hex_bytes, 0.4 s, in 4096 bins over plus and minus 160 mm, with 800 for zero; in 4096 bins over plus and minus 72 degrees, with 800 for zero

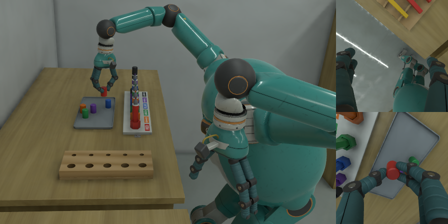R -227 527 1396, -5 100 0, -81 -4 -59, 14, tips 0 -16 145, 12 15 146, -12 15 146. L 128 439 618, 0 100 0, -65 0 76, 126, tips 0 75 145, 12 -74 147, -12 -74 147. Base. Camera 653, 2 40 91, 100 -5 0

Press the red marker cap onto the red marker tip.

CC86E86037F57FC6FBFF8800800800800800800800800800800800800800800800000800800800800800800800800800800800800
